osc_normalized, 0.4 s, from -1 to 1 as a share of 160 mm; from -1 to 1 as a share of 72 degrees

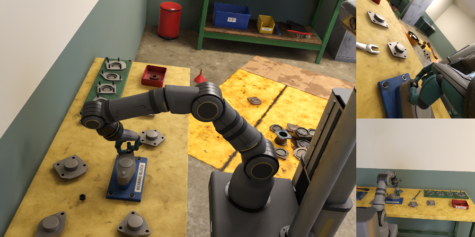R 458 -48 65, -3 -2 -100, -88 -47 4, 5, tips 14 26 90, 16 51 92, 5 37 53. Base. Camera 350 812 836, -3 -81 -58, -99 -4 11

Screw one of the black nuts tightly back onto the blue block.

[-0.003, -0.001, 0.009, 0.005, 0.004, 0.323, 0.75, 0.000, -0.024, -0.003, -0.003, 0.033, -0.001, 0.000, 0.000, 0.000, 0.000, 0.000, 0.000]
